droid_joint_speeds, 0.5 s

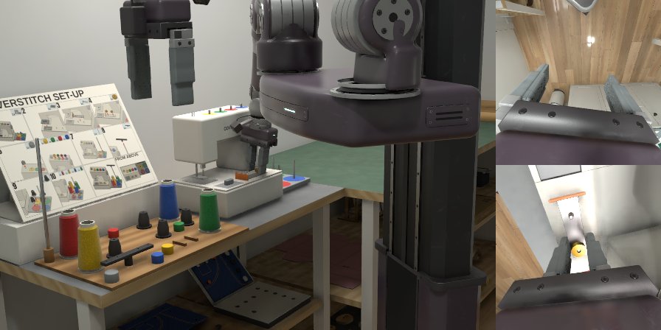R joints 100 65 35 46 11 29 34, -10 -682 104, 8 -11 -99, 58 -80 13, 29. L joints -1 13 -2 125 0 44 24, 370 182 434, 0 0 -100, -40 92 0, 94. Torso joints 940. Base. Camera 498 1076 537, -26 -94 -23, -96 27 -3

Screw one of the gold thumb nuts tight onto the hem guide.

[0.01, -0.04, 0.04, 0.04, 0.02, -0.04, -0.04, 0.70, 0.00, 0.00, 0.00, 0.00, 0.00, 0.00, 0.00, 0.00, 0.000, 0.000, 0.000, 0.002]
